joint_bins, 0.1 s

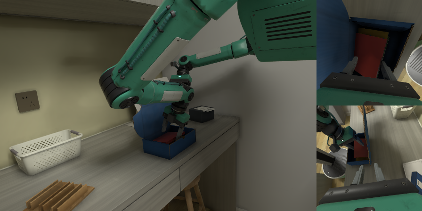R joints 67 29 -79 61 113 -73 -86, 689 -134 206, -18 61 -77, 96 28 0, 31. L joints 52 16 -89 87 31 -79 1, 572 19 67, 36 9 -93, -90 -21 -38, 70. Torso joints 782. Base. Camera -140 622 412, 78 -59 -22, -62 -78 -8

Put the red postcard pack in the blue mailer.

128 128 128 128 128 128 128 71 132 131 131 138 133 121 128 163 128 128 128 128
